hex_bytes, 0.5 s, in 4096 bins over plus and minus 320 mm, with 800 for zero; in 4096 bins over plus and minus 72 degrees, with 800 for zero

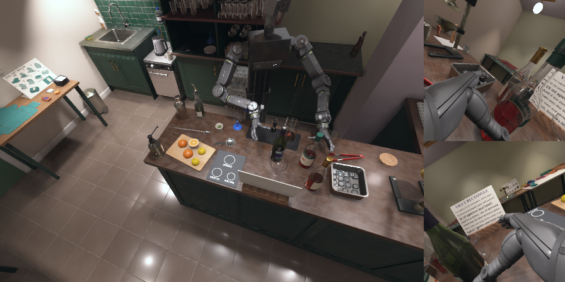R 222 970 784, 62 36 -70, -74 -2 -67, 81, tips 13 -22 96, 18 101 97, 4 102 98, -10 103 95, -24 99 77. L 530 1002 697, -73 33 -60, -64 0 77, 81, tips 12 31 89, 18 -110 90, 4 -111 91, -11 -111 88, -26 -104 71. Base. Camera 1141, -8 79 61, 99 10 0

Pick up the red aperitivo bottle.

7FF8037FF8008008000008008008008008008008008008008008008008008008008088059798008008000008007E681A80083082780083082780083382780D825825800800800
